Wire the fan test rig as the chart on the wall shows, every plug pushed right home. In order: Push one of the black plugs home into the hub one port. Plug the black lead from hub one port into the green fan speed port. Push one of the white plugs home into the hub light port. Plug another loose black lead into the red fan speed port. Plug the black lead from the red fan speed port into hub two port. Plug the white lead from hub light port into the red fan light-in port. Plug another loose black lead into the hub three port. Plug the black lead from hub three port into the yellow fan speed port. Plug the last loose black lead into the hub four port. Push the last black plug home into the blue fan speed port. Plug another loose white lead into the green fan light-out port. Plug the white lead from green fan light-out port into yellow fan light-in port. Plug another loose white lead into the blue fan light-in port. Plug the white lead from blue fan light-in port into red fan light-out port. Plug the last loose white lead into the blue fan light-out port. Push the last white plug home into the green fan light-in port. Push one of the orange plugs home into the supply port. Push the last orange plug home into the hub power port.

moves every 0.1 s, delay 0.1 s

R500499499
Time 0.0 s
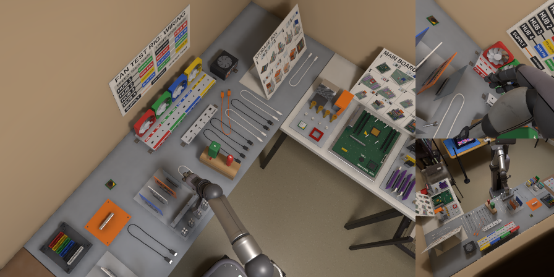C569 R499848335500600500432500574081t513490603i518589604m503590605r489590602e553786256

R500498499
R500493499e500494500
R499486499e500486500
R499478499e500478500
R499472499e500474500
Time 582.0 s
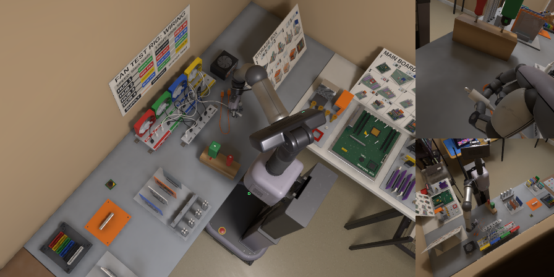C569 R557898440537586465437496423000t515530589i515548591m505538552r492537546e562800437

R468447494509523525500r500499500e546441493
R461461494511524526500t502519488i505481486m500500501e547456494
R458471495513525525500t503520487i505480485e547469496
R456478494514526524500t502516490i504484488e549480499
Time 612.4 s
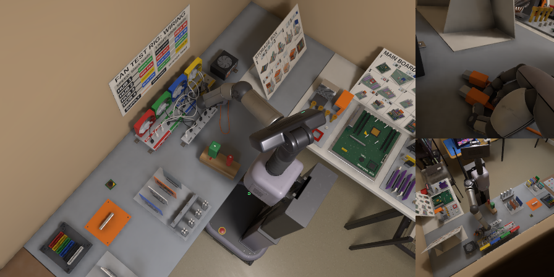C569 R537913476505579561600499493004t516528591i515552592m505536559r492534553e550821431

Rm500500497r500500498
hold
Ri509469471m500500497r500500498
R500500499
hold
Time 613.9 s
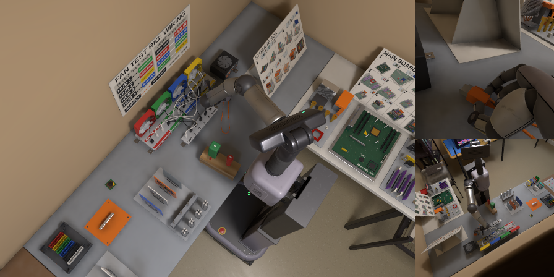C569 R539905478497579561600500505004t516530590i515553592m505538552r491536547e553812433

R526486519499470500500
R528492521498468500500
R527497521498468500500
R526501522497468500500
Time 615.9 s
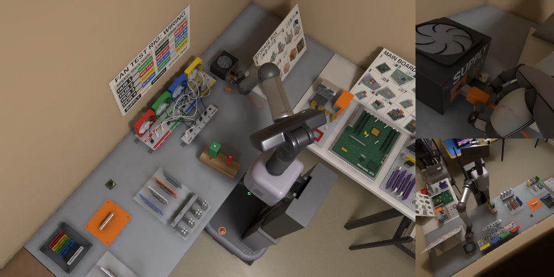C569 R551908499453583528555504583004t516530590i515553592m505538552r491536547e575803443

R498500501
R499500501
R498500500500502500500
R497499499500505500500
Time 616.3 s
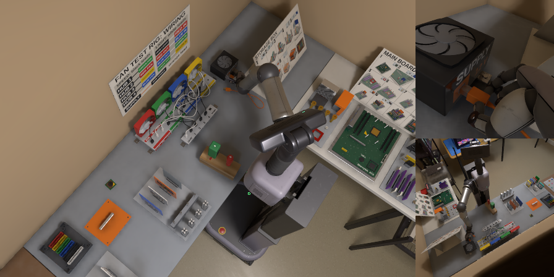C569 R551909500453584528555504583004t516530590i515553592m505538552r491536547e575804443

R496499499500508500500
R497499500500510499500
R497498501500508499500
R498499503
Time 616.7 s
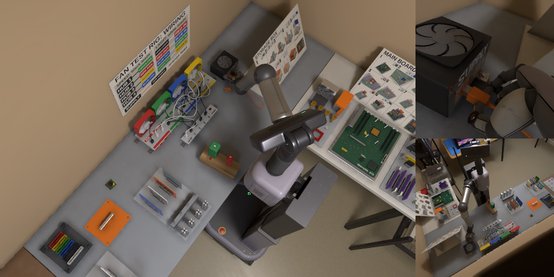C569 R550909500455584531562504578004t516530590i515553592m505538552r491536547e571804442

R497499504502503499500
R495499504503503498500
R494499504498503502500
R493499504492502506500t505528475i509468469
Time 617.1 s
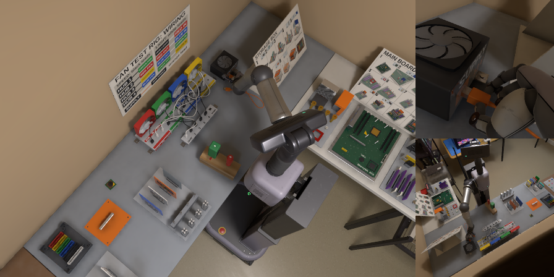C569 R550909500458584534565502576004t515530590i515554592m505538552r491536547e568805441

R494499504497502503500
R493499503505501497500
hold
R493499502502500498500t507527477
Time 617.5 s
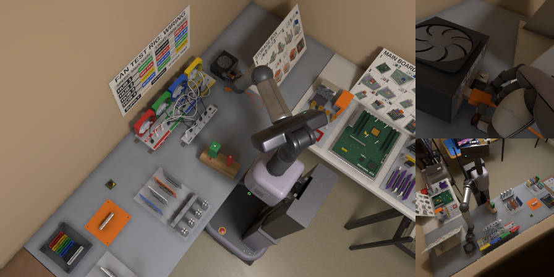C569 R549909501458584534567503574003t512531589i515555592m505538552r491536547e568805441

R495498502499500501500
hold
hold
hold
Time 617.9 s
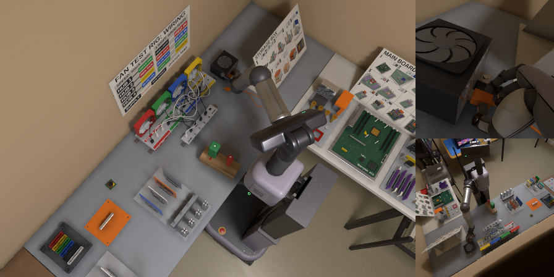C569 R548909502458584535567503574003t512532589i515555592m505538552r491536547e566805440

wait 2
R496499501
R495499502
R494499503
R493499503t508526477i509466471
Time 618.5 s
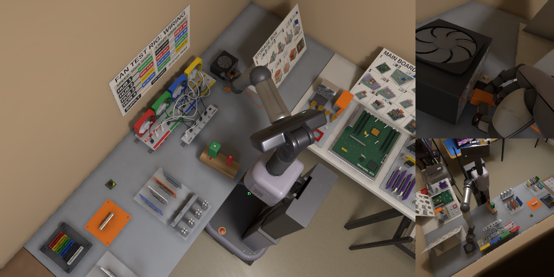C569 R548909502458584535567503574003t512532589i515556592m505538552r491536547e566805440

R492499503
R492499504
hold
hold
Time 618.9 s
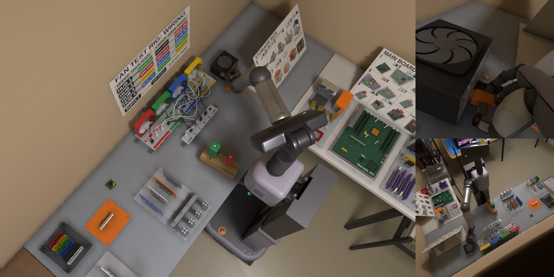C569 R548909502458584535568503574003t511532589i514556592m505538552r491536547e566806440

hold
R496499502t508524480i508468475m500499501r500500501
R499499500t506514491i505477487m500499504r501499504
R500499499t503498500i501494498m500500506r501498507
R500499499t503492502i500501500m500499508r500500506
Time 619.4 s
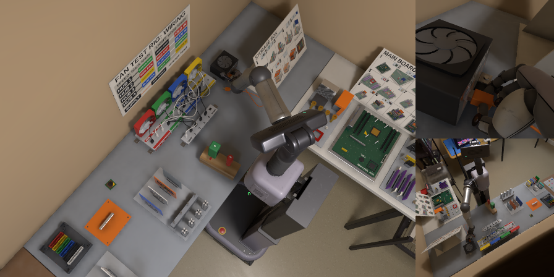C569 R548909502458584535567503574003t512530589i515554592m505537555r491535549e566806440

R503499497503498503500t503492502m500499506r500500505
R507499495507496507500t502492501i499503500r500499503
R510500494510495510500t501497500i500502500m500500502r500499502
R510500495511495512500t499500500i500501500
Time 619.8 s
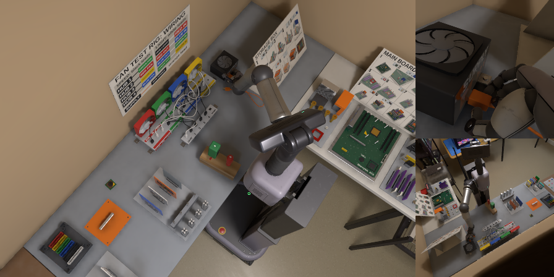C569 R549909501454580537565502576012t515522591i514556592m505536562r492534555e569806441

R509500495511495513500t499501500i500499500
R507500495511495512500i500499500
R504499496508496509500
hold
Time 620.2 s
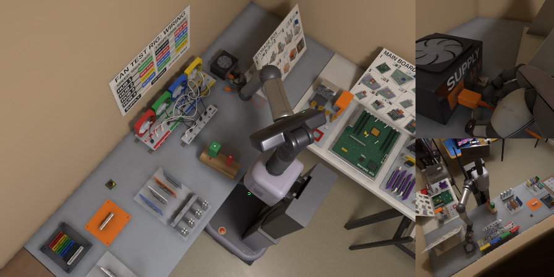C569 R552908500442568544561501579012t514522591i514556592m505536562r491534556e578809444

hold
Rt500504500i500496500
Rt501505500i501495500
Ri501495500
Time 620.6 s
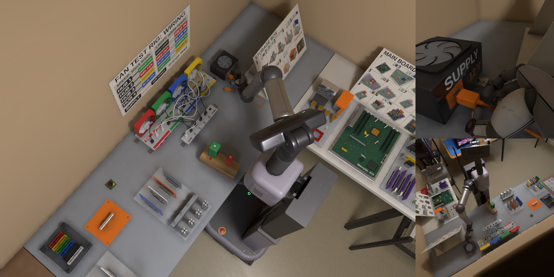C569 R552908500439565545560500580009t514524591i514554592m505536562r491534556e580811445

Ri500495500
Ri500495500
Rt500502500
Rt500499499
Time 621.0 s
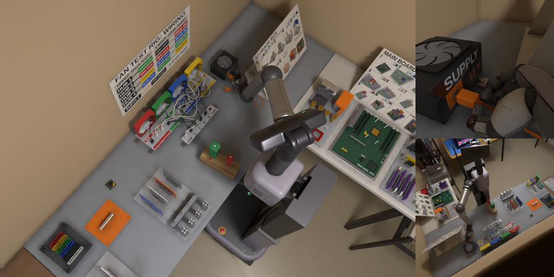C569 R552908500439565545560500580004t515527591i515549592m505536562r491534556e580811445

Rt500503498i501494497m500500499r500500499
Rt501507496i502491495m500500497r500500497
Rt501508497i502491495
Rm500500497
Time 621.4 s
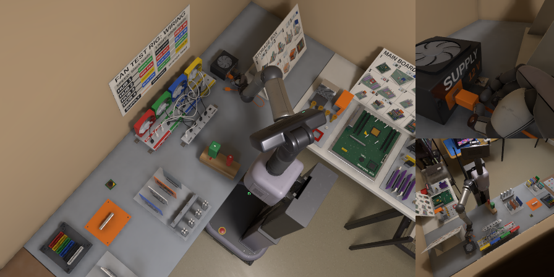C569 R552908500439565545560500580001t515528590i516547592m505536560r491534554e580811445

R498499500500501500500m500500497r500500498
R495499502t500508497r500500498
R493499503500502500500i501491495m500500497r500500498
R491499503500502500500r500500498
R490498504500502500500
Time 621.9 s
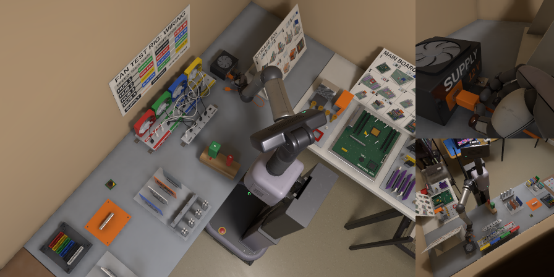C569 R552908500440566546561501579001t514529590i516547592m505536557r492534551e579811444

R488499505501502500500m500500498r500501498
R487498506501502500500
R486499507501503500500
R484498508m500501499r500501498
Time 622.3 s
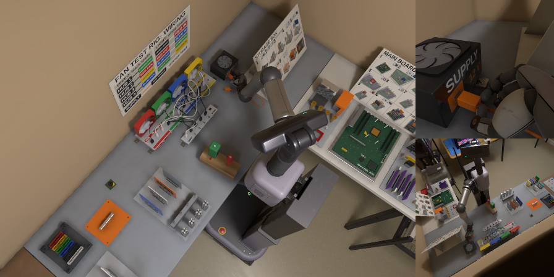C569 R551908501441566548563500577001t511529589i515547592m505536554r491535549e578812444

R483499508500502500500
hold
R486499507t506507499m500501499
R492499504501496500500t506504501i501493496m500500501r500500502
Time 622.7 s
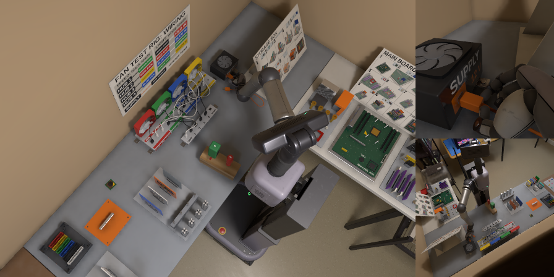C569 R550908501443566549565500576001t509529587i515548592m505537553r491536547e576812444

R497499501501492500500t506500502i500500498m500499506r500499504
R502500498t506497503i499504499m500500507r500499504
R506500495t506496504i499505500m500499508r500499505
R506500495500498500500t506496504r500499505
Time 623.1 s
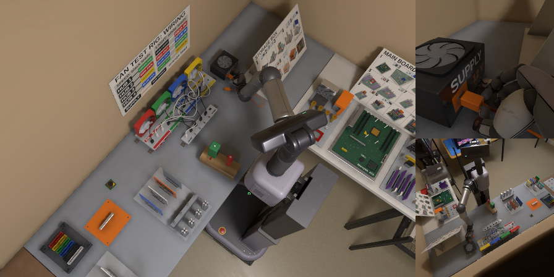C569 R550908501441566546562500579001t509529587i515549592m505537556r492535550e578811444

Rt505496503i500502500
Rt504497502
Rt502498501
Rt499501500
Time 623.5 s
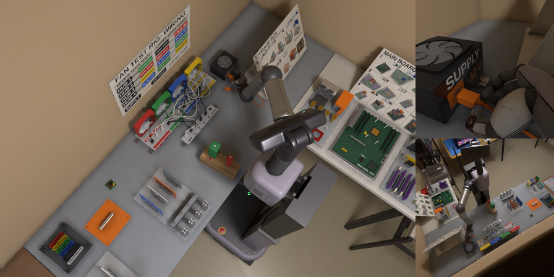C569 R552908500439566545559500580008t516524591i515554592m505536563r492534555e580811445

Rt498502499i500499500
hold
Rt499504499i500496500
Rt499504500i500495500
Ri500495500
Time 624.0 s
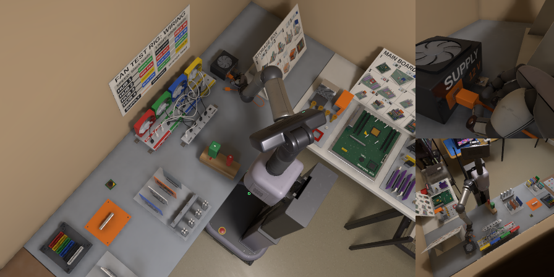C569 R552908500439566545560500580005t515527591i515552592m505536563r492534555e580811445

Ri501496500
Rt500502500
Rt500498500i500499500
Rt500502498i500496498m500501499
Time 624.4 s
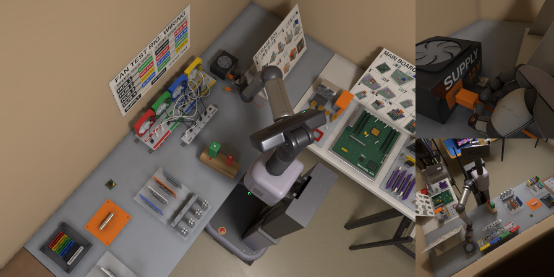C569 R552908500439566545560500580001t514529591i516548592m505536563r492534555e580811445

Rt501506496i501492496m500500497r500500498
Rt501509496i502491495
Rm500500497r500500497
Rm500500497
R497498500500501500500i501491495r500500498
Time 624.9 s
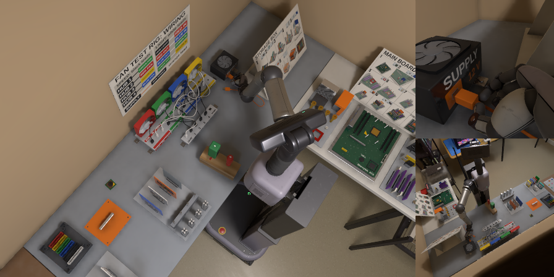C569 R552908500439566545560500580000t515529590i516548592m505536559r492534553e580811445

R494498502500502500500m500500497r500500498
R492498503500503500500r500500498
R490499504
R489499505501502501500m500500498r500501498
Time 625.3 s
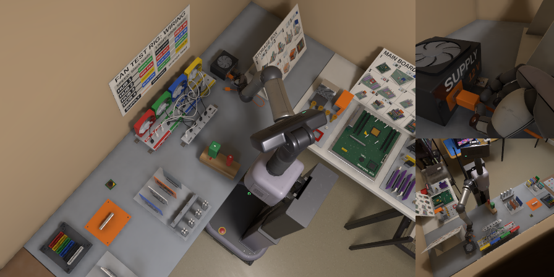C569 R552908500441566546562500579000t513529590i515548592m505536556r492534550e579811444

R487499506501502501500
R486498507501503500500
R484498508500503500500m500501498r500501498
R482498509500503500500
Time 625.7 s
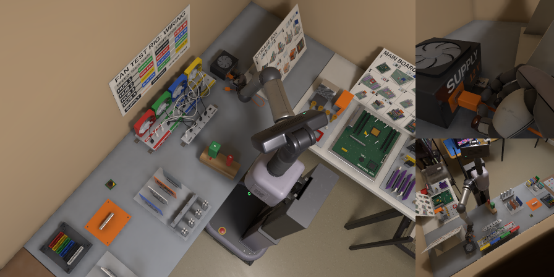C569 R551908501442566548564500577000t511530589i515548592m505536554r492535549e578812444

R481498509
R482498509501501501500
Rr500501500
R493500503501495500500t507504501i502492495m500500502r500500502
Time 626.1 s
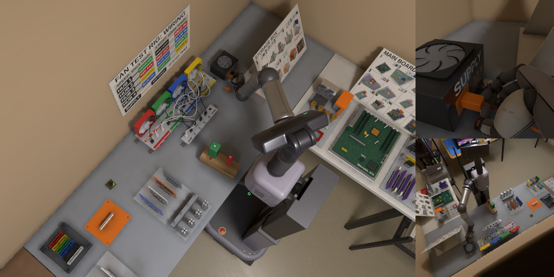C569 R550908502443566550566500575000t508531587i515550593m505537553r492536547e576812444

R499500500501491500500t507499503i501498498m500499506r500499504
R505501496500492500500t506495504i500503499m500500507r500497506
R509500493500495500500t506495504i499504499m500500505r500498506
R508500493t505494504i499504499m500500505r500499505
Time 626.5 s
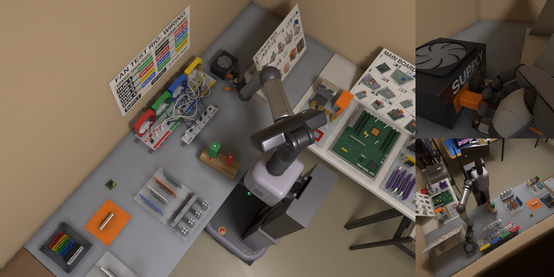C569 R550908502440565546561500580002t512529588i515551592m505537559r492534552e578812444

Rt504495503i500502500r500500504
Rt501499501m500500502r500501502
R501499498t499501499i500499500
Rr500500499
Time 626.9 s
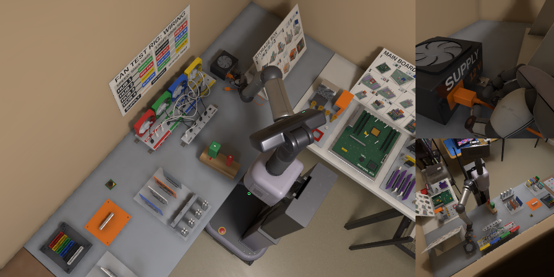C569 R552908500439566545560500580009t516524592i515554592m505537562r492534556e580811445

hold
R499499500
R497499501t500503499i501497499m500500499r500500499
R496500501t500504500i501495500m499500500r500501500
Rr500500501
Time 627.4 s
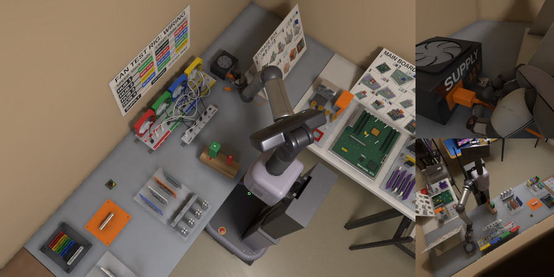C569 R552908500439566545560500580006t515526590i515553591m505537562r492534555e580811445

Ri500496501m500500501r500500501
Rt500502500
Rt500502500
Rt500500499i500498499
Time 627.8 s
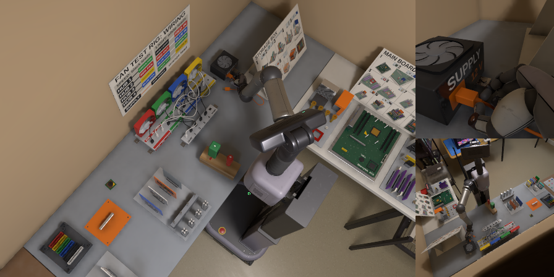C569 R551908501439566545560500580000t515530590i515548592m505537562r492534556e579811444

Rt500503498i501495497m500500498r500500498
Rt499500500i500498499m500500499r500500499
Rt500503499i501496498m500500499
Rt501506498i501494497m500500497r500500498
R499499500500501500500t501507497i501493496
R496498501500502500500r500500498
R494498503500503500500t501504499i501496498m500500497r500500498
R491498504r500500498
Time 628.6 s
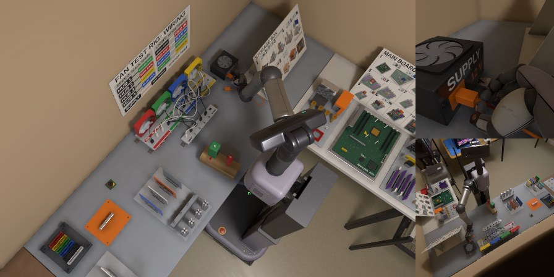C569 R551908501440566545561500580000t514532589i516545591m505537559r492534553e579811444

R489498505501503500500m500500497r500500498
R488498506501503500500m500500498r500500498
R487498507503502499500i501495498m500500498r500500498
R487498507505501497500t501506498i501494498m500501498r500501498
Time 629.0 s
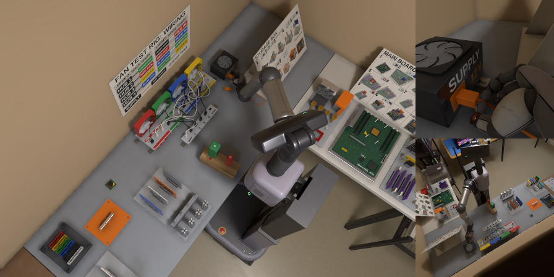C569 R551909501442566548564500577000t514531590i516546591m505537555r492534550e577812444

R487497507508500496500t501507497i501493497r500501498
R487497507510500494500
Rm500500499r500501499
R487497507502499500500r500501499
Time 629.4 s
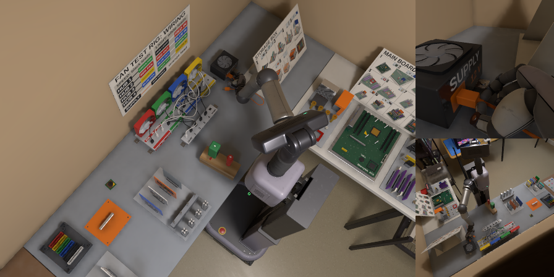C569 R551909501446566553564492576000t514531589i516545590m505538553r492535548e574814443

R487497507496499504500
R488497507492499506500
R487497507491499507500
R487497507491499507500
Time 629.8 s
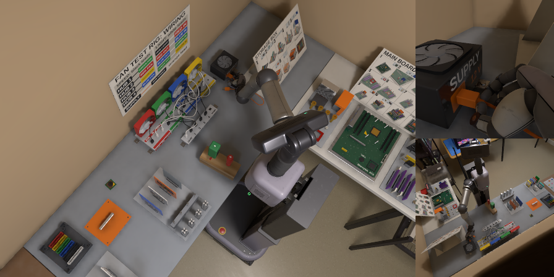C569 R551909501445566551564495576000t514531589i516545590m505537553r492536547e575813443

R487497507491500508500
R487497506491500507500
hold
R487497506500499501500
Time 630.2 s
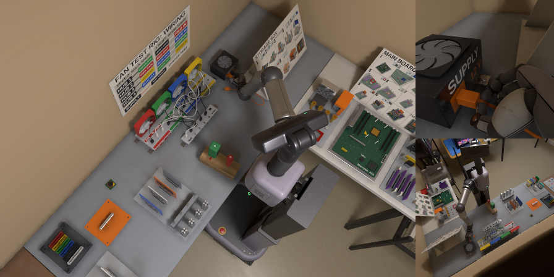C569 R551909501439566544565509576000t513531589i516545590m505537553r492536547e580811445

R487497506505499497500
R487497506507499496500
R487497506507499496500
hold
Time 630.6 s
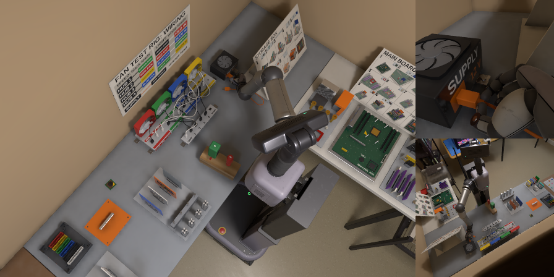C569 R551909501440566545565507576000t513531589i516545590m505537553r492536547e579811444

R489497505503498499500i501495499m500500501
R493497503503495499500t502502499i500500501m500499504r500499503
R496498501503494499500t501497501i499506502m500500505r500500506
R500498498503495499500t501495501i499508502m500498507r500498507
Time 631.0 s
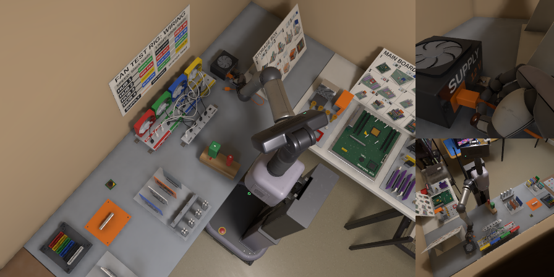C569 R551909501441566546563503577000t513531589i516545590m505537554r492536548e578812444

R501498497t501494501i498509502m500500503r500499506
R502499498t501494501i498508502m500499503r500499504
Rt501497501i499506502m500500502
Rt500500501i500501500m500501503
